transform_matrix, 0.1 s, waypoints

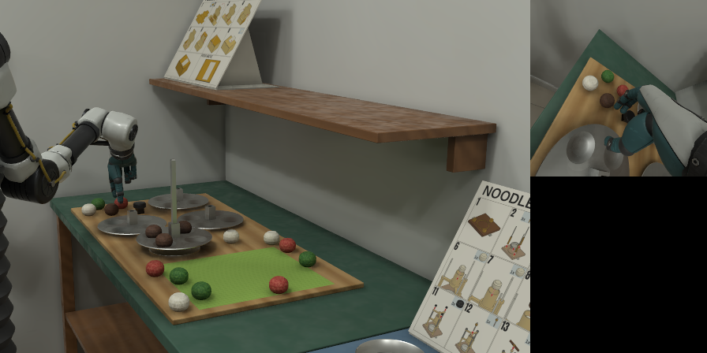R 589 -130 82, 4 -6 -100, 82 58 0, 52, tips 15 13 124, 24 80 126, 7 80 126, -10 40 66, -22 39 59. Base. Camera -1012 -1067 540, 93 30 -22, 31 -95 1
matrix: -0.578 0.815 0.036 0.589 0.813 0.579 -0.059 -0.130 -0.069 -0.005 -0.998 0.082; gripper: 0.052; thumb: 0.015 0.013 0.124; index: 0.024 0.080 0.126; middle: 0.007 0.080 0.126; ring: -0.010 0.040 0.066; little: -0.022 0.039 0.059
base: 0.000 0.000 0.000

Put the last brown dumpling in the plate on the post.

matrix: -0.581 0.814 -0.003 0.630 0.814 0.581 -0.001 -0.081 0.001 -0.003 -1.000 0.076; thumb: 0.016 0.013 0.124; index: 0.023 0.080 0.126; ring: -0.010 0.039 0.065; little: -0.021 0.039 0.059
base: 0.000 0.000 0.001
